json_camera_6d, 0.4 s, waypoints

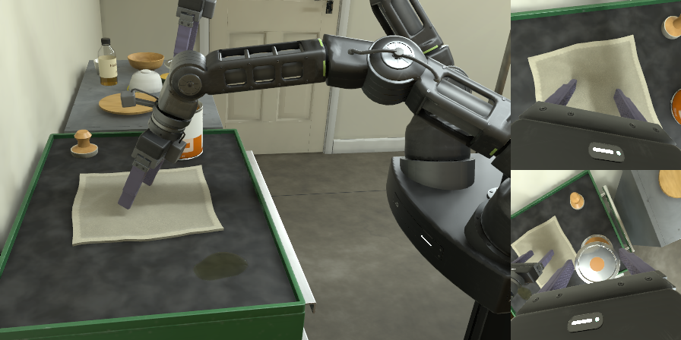R -158 -244 1146, -25 86 44, 5 -44 89, 102. L -227 36 1010, -45 75 49, 24 -42 87, 85. Camera 1489, 5 -89 -45
{"right": {"position": [-0.158, -0.244, 1.146], "rotation": [-0.967, -0.246, -0.068, 0.050, -0.445, 0.894], "gripper": 0.102}, "left": {"position": [-0.227, 0.036, 1.010], "rotation": [-0.863, -0.506, -0.012, 0.237, -0.425, 0.874], "gripper": 0.085}}

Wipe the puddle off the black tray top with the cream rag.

{"right": {"position": [-0.158, -0.245, 1.146], "rotation": [-0.967, -0.246, -0.068, 0.051, -0.444, 0.894], "gripper": 0.092}, "left": {"position": [-0.229, 0.049, 1.018], "rotation": [-0.860, -0.510, -0.013, 0.239, -0.425, 0.873], "gripper": 0.085}}
